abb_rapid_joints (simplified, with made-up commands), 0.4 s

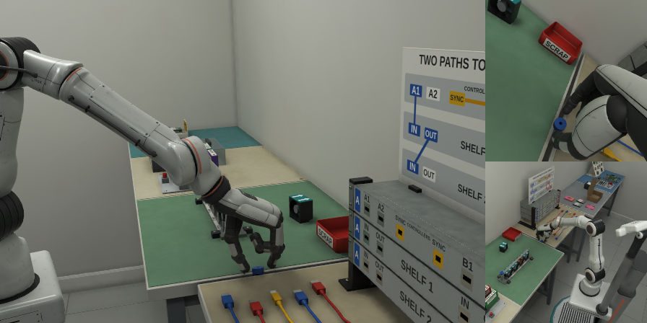R joints 38 13 112 34 29 -67, 581 -304 26, 4 -1 -100, 98 -21 4, 21, tips 21 37 176, 21 97 178, 9 61 105, -14 57 94, -30 55 84. Torso joints 407. Base. Camera 120 -1239 530, 41 88 -25, 90 -43 -4
MoveAbsJ [38.2,12.9,111.5,34.3,29.1,-67.2], v10, fine, tool0;
g_MoveTo 20.9;
Set_thumb [21.5,36.9,176.2];
Set_index [21.3,96.9,178.1];
Set_middle [9.3,61.3,105.3];
Set_ring [-13.8,57.0,93.8];
Set_little [-29.9,55.5,84.2];
Set_torso [407.1];
Set_base [0.0,0.0,0.0];

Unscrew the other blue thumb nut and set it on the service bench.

MoveAbsJ [38.2,13.3,111.8,35.4,28.5,-68.1], v20, fine, tool0;
g_MoveTo 22.5;
Set_thumb [21.5,35.6,176.4];
Set_index [20.9,97.1,178.1];
Set_middle [9.2,61.5,105.9];
Set_ring [-13.8,57.1,94.4];
Set_little [-29.4,55.4,84.3];
